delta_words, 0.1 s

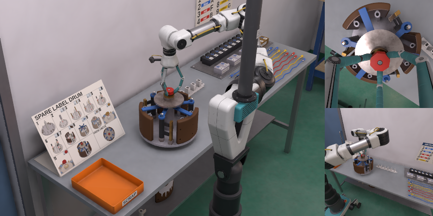R 43 1209 1931, 2 100 0, 52 -1 85, 38, tips 0 -25 199, 26 12 199, -18 14 199. Base. Camera 1463, 0 56 83, 100 -1 0

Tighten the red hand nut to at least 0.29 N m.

R left 2 up 1 away 1 cw 13 close 15t500534488i458475481m536477482 B500500500
